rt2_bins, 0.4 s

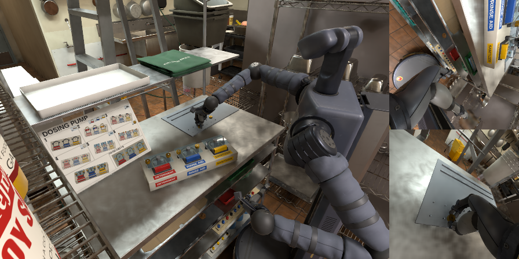R 609 -220 35, 0 0 -100, 76 -65 0, 13, tips 15 34 124, 24 63 125, 6 61 125, -10 40 62, -21 40 56. L 193 175 52, -13 -99 -5, -51 3 86, 96, tips 15 12 123, 21 -106 124, 4 -106 125, -13 -107 122, -28 -104 102. Base. Camera 169 838 771, 34 -76 -56, -92 -40 -1

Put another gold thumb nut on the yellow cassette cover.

0 103 171 150 128 128 133 255 128 128 128 128 128 128 128 128 128 128 128 125 128 128 126 128 128 128 128 128 128 0 128 128 128 128 128 128 128 128 128 128 128 128 128 128 128 128 128 128
